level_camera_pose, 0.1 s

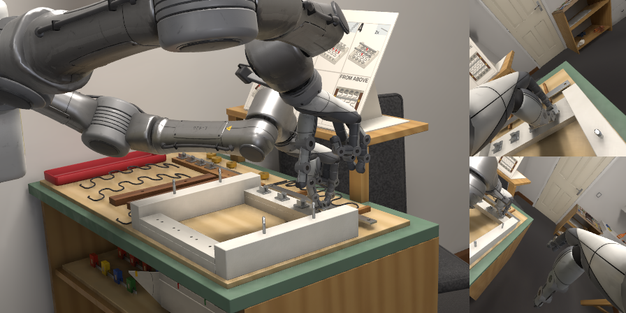R 130 357 1187, 0 100 0, 81 0 58, 104, tips 9 -10 133, 26 112 135, 7 113 135, -11 43 72. L 153 518 1518, 2 100 2, -80 3 -60, 3, tips 16 -37 134, 17 -63 136, 7 -49 68, -11 -46 60. Base. Camera 592, -1 26 96, 100 5 0
R532589547500600500581500558104t500500500i500500500m500500500r500500500 L538630629502600502420503440003t500500500i500500500m500500500r500500500 B500500500

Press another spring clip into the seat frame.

Rr500500501 L538632630503600502419504441000t501489497i502511497r500500501
